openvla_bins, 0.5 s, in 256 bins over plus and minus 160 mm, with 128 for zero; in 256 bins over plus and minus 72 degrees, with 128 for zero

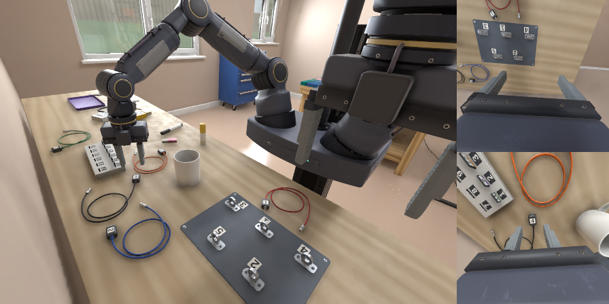R -290 28 617, -5 86 50, 97 -7 22, 44. L 142 26 234, -5 86 51, 69 40 -60, 110. Base. Camera 426, 5 -86 -51

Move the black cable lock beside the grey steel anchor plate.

125 162 149 129 128 128 102 128 128 128 128 128 128 255 128 128 128
